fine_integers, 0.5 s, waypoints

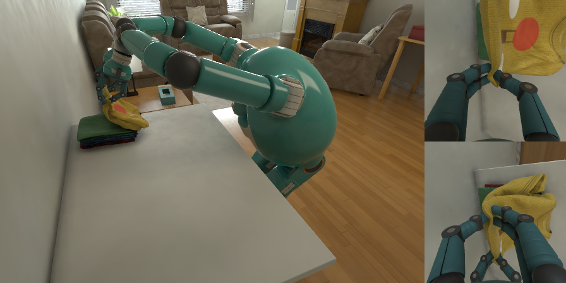R 670 -96 179, 45 10 -89, -87 -17 -46, 1, tips 0 -19 144, 12 0 145, -12 0 146. L 649 27 179, 45 6 -89, -88 -16 -46, 1, tips 0 4 144, 12 -14 147, -12 -14 146. Base. Camera 426 900 555, -14 -82 -56, -99 17 0
67046,-9587,17879,-21185,17295,-4062,145,0,-1854,14398,1151,12,14526,-1151,-10,14609,64858,2662,17896,-21086,17781,-4516,60,0,409,14436,1152,-1350,14654,-1152,-1371,14634,0,0,0

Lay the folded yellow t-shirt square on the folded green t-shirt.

72502,-8422,13936,-20949,17160,-4303,0,0,-2,13602,1151,-1321,13808,-1152,-1565,13774,70319,3890,13935,-20767,17602,-4787,0,0,-1555,13267,1152,364,13916,-1152,282,13933,-17,17,1
